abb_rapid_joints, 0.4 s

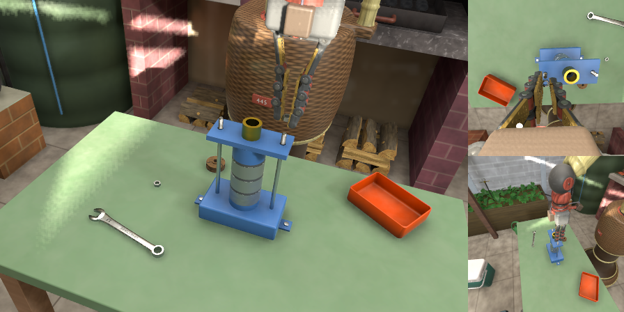R joints -18 14 28 85 0 53 10, 596 185 250, -1 0 -100, 13 -99 0, 12. Torso joints 258. Camera 1091 317 547, -72 -31 -62, -44 89 6
MoveAbsJ [-17.9,13.8,28.3,84.5,0.2,53.4,10.5], vmax, fine, tool0;
g_MoveTo 11.9;
Set_torso [257.7];

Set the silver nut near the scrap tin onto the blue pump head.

MoveAbsJ [-17.9,14.4,28.7,84.5,0.2,52.4,10.5], vmax, fine, tool0;
g_MoveTo 8.8;
